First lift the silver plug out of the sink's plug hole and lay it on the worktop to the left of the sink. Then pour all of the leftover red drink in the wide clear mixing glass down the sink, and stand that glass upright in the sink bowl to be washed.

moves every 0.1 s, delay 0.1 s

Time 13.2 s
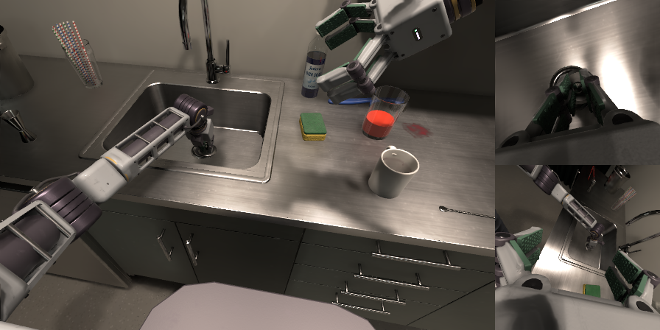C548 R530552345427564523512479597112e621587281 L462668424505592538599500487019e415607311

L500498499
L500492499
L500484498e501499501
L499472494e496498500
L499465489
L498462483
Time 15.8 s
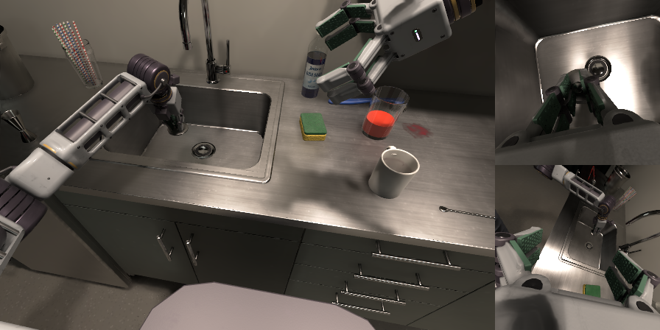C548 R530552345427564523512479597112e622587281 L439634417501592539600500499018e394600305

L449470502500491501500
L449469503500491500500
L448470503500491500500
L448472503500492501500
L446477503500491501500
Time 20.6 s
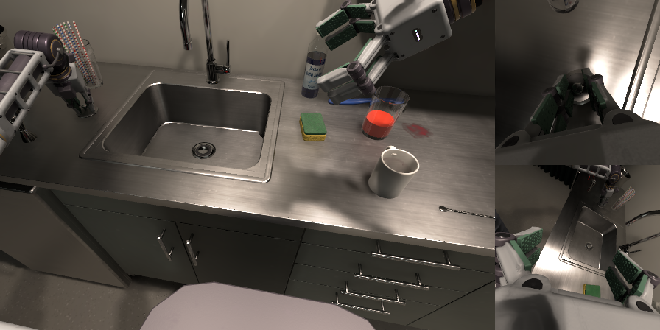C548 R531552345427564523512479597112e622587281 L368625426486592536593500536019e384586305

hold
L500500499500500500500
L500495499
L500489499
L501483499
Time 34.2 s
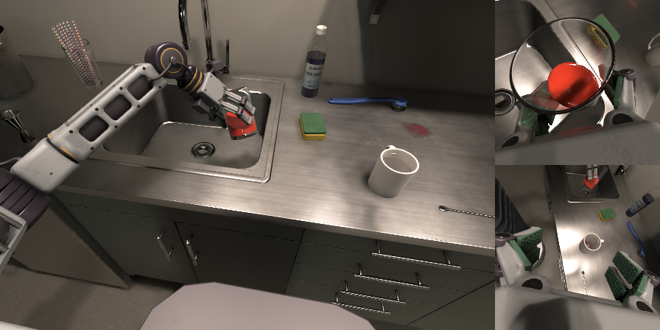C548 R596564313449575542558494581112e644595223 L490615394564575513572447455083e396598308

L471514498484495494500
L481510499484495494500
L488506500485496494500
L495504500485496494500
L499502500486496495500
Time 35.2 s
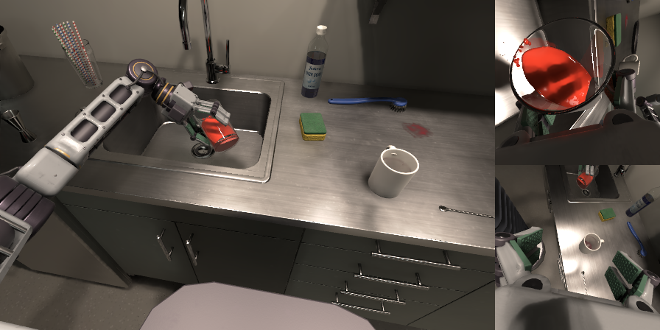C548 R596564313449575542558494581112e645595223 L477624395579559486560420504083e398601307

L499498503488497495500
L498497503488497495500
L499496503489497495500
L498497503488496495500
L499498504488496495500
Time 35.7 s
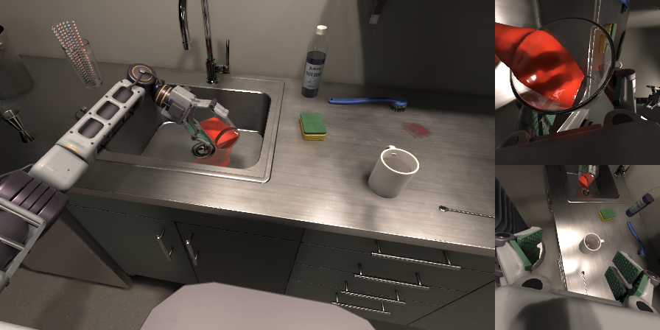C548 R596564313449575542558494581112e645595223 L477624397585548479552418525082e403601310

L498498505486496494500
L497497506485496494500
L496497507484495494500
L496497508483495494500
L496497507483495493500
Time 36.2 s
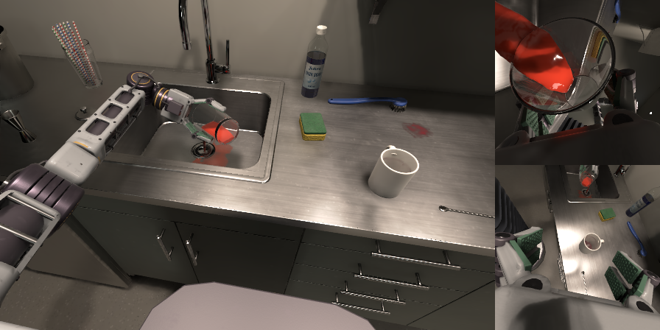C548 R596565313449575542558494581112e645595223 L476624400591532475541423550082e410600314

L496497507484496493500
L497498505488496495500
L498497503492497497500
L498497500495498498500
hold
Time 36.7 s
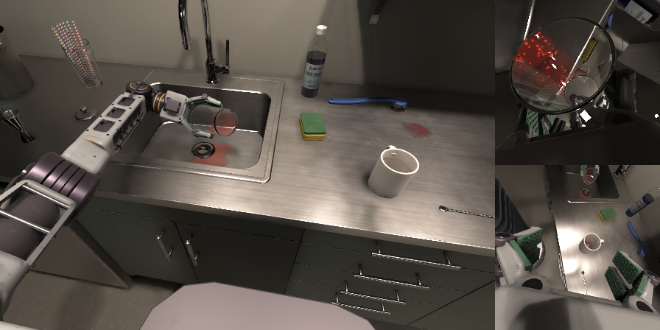C548 R596565313449575542558494581112e644595223 L474624404596517476529435570082e417597318

hold
L500498498
hold
hold
L500499499502500501500
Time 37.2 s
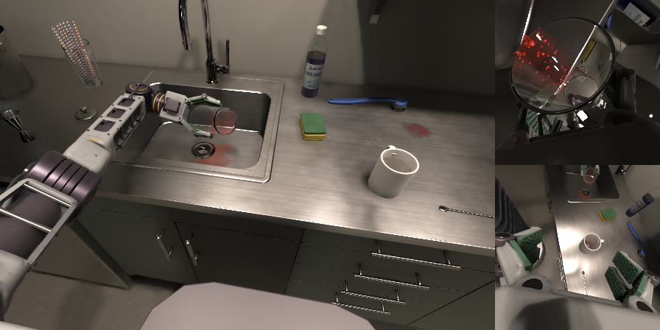C548 R596564313449575542558494581112e645595223 L474624404596515476528436571082e417597318

L500501501504501503500
L501505503507501507500
L503508505511501510500
L503509507513500511500
L503510508514500512500
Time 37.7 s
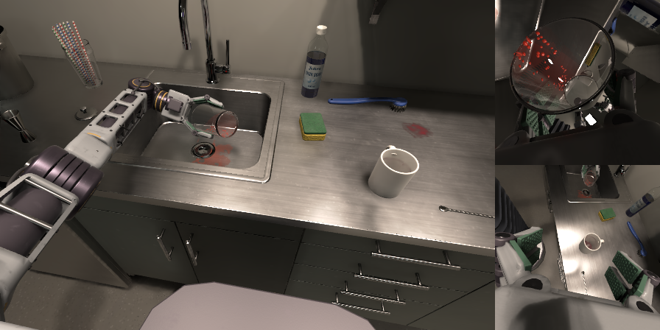C548 R596565313449575542558494581112e645595223 L475626406594526477535432564082e418595319

L503511508514500512500
L503511508515501512500
L503511508515501513500
L503510508514500513500
L503510508514500512500
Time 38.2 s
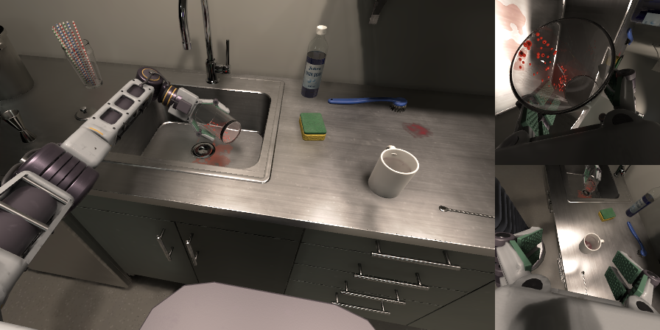C548 R596564313449575542558494581112e645595223 L477633411584552486552428546082e416594319

L503511508515501512500
L502511509515501512500
L503510508514501512500
L503510508514500512500
L503509508515500513500e499503498
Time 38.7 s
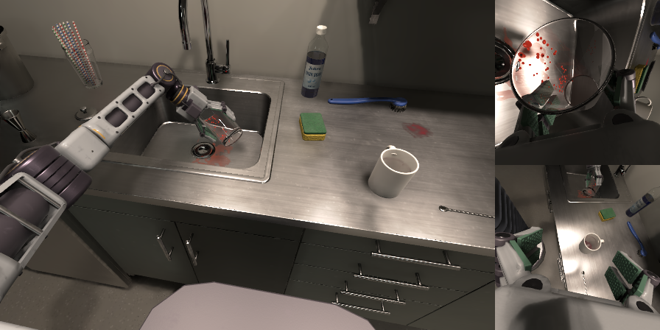C548 R596564313449575542558494581112e645595223 L479640417570571501569432527082e413594318

L502509508515501513500
L502508508514501512500
L502507508514500512500
L503506508514500512500
L503506508515501512500
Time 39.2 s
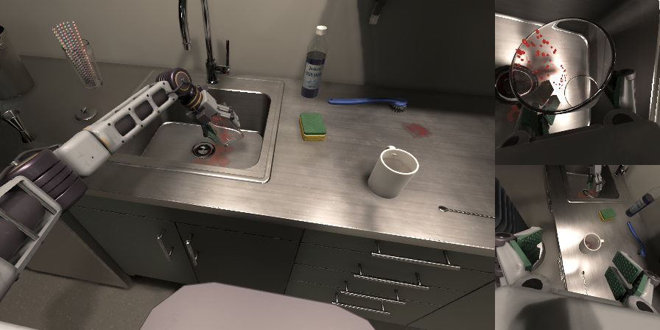C548 R596565313449575542558494581112e644595223 L481646422552583520583446510082e411595317

L502506508515501512500
L501505507514501512500
L502505507514501512500
L502504507515501513500
L503505507515501513500
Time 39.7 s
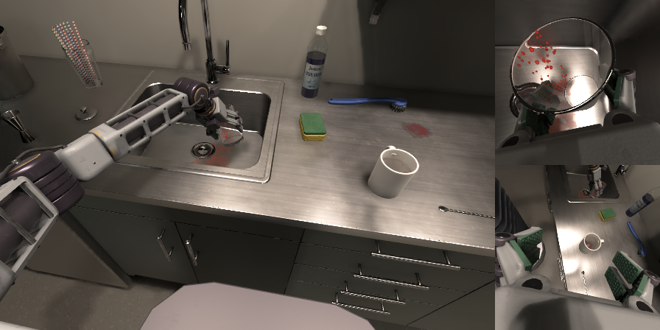C548 R596565313449575542558494581112e644595223 L482650427533585541594465497082e410595317

L502504507514501512500
L502505507514501512500
L502504507514501512500
L503505507514501512500
L502510504511500509500
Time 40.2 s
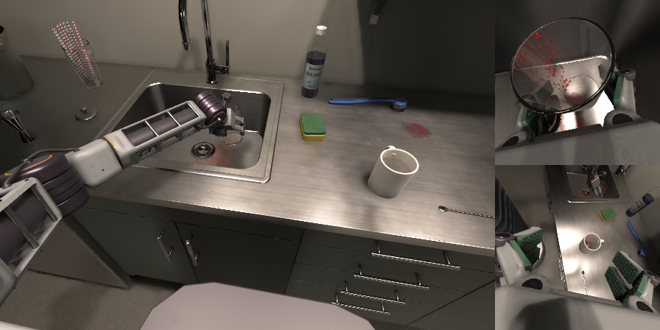C548 R596565313449575542558494581112e644595223 L484654431515577562599489490082e412596317

L500517502507500505500
L499519500
L499514499
L498507498
hold
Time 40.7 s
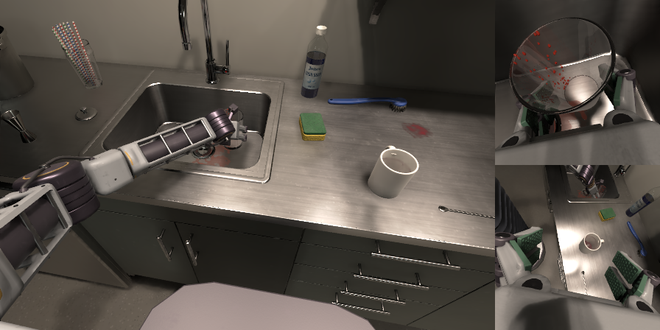C548 R596565313449575542558494581112e644595223 L485661433508570571599500489082e416600316

hold
hold
L499503499500500500527
hold
hold
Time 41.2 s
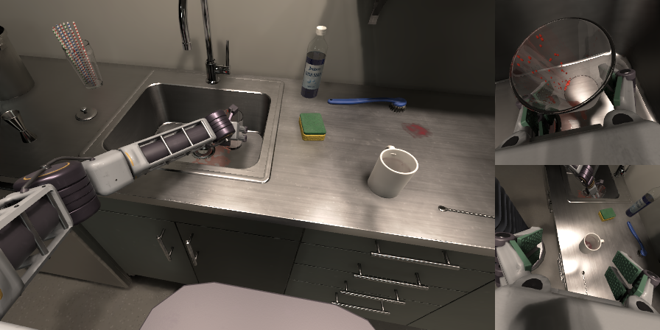C547 R596565314449575542558494581112e644595223 L485661434508570571599500489083e416600317

hold
hold
hold
L498496497
L498490494
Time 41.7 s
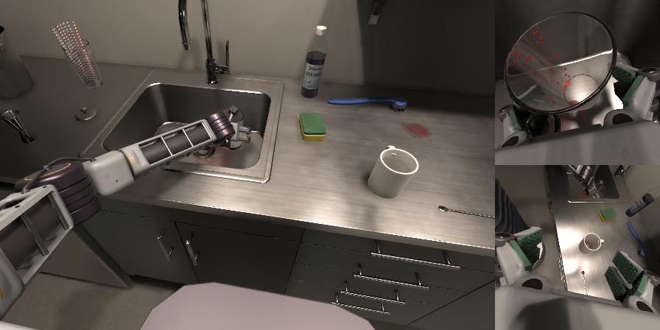C548 R596565313449575542558494581112e644595223 L484662433508570571599500489110e417600316

L498480490
L497469485
L497460480499500500500
L496455477498500500500
L496453474497500500500
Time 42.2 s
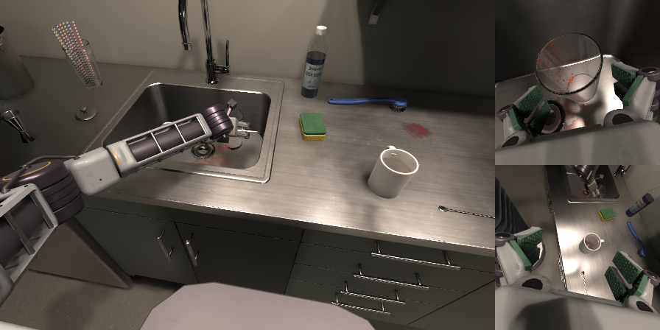C548 R596565313449575542558494581112e644595223 L484651427508571570599500489110e409598315

L496455471494500501500
L496456468492500501500
L495457465490500501500
L494459464488500502500e489480503
L495459464487500502500
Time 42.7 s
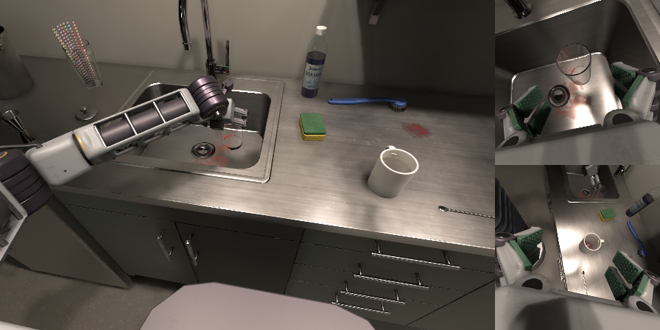C548 R596565314449575542558494581112e644595223 L482629412507577563599500489110e398590314

L496461464486500502500
L495463465487500501500
L496468469489500501500
L496475476491500501500
L498484485494500501500
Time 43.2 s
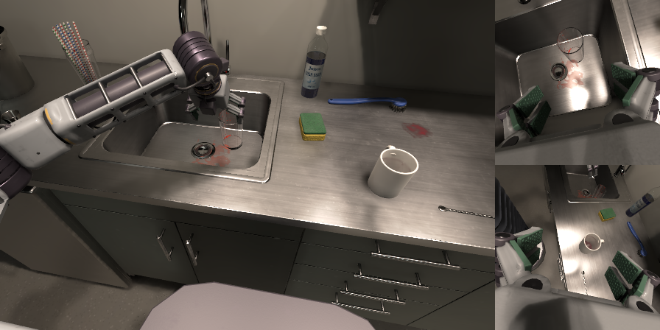C548 R596565314449575542558494581112e644595223 L480610394506589546599500489110e394582315

L498492493
hold
hold
hold
hold
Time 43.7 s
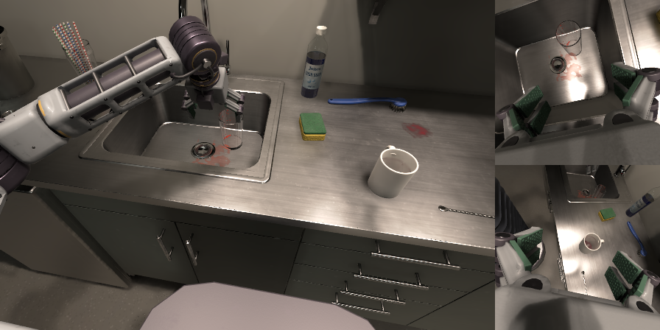C548 R596565314449575542558494581112e644595223 L480607391505591541599500488110e394580315

hold
L500499500
hold
hold
hold
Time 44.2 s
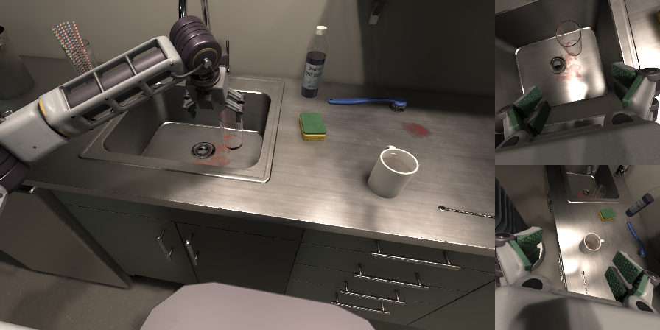C548 R596565314449575542558494581112e644595223 L480607391505591541599500489110e394580315

hold
hold
hold
hold
hold
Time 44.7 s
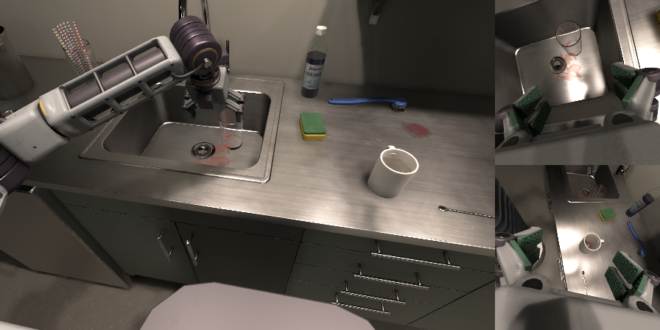C548 R596565314449575542558494581112e644595223 L480607391505591541599500489110e394580315

hold
hold
hold
hold
hold
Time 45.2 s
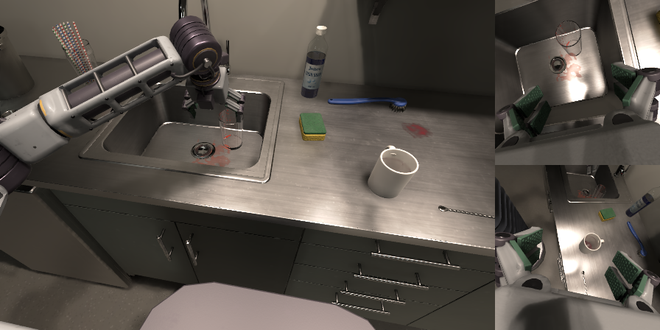C548 R596565314449575542558494581112e644595223 L480607391505591541599500489110e394580315

hold
hold
hold
hold
hold
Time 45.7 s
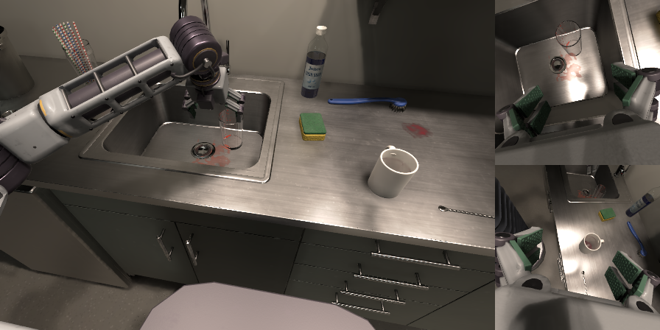C548 R596565314449575542558494581112e644595223 L480607391505591541599500489110e394580315

done
